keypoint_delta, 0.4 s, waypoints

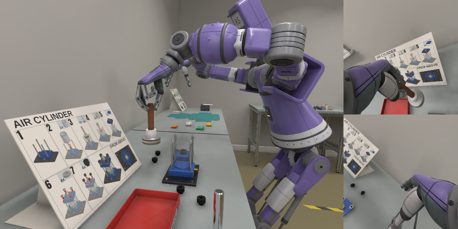R 35 12 1105, 0 100 0, -100 0 2, 96, tips 15 -12 123, 21 106 124, 4 106 125, -13 107 122. L -69 80 672, 1 100 0, 97 -1 24, 11, tips 15 -33 124, 24 -59 126, 6 -59 125, -10 -42 56. Base. Camera 350, 0 16 99, 100 0 0

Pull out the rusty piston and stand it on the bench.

R500500500 L463582476486500496508499501t503479492i497512495m500509496r500501501 B500500500
